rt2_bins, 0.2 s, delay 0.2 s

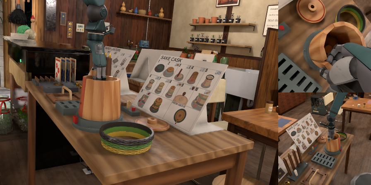R 441 310 176, -21 56 -80, 26 -76 -60, 5, tips 19 56 117, 23 75 98, 5 78 104. Base. Camera 360 -691 323, 26 94 -20, 96 -25 9

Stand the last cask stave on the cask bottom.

0 128 127 125 128 127 127 255 128 128 128 128 128 128 128 128 128 128 128 128
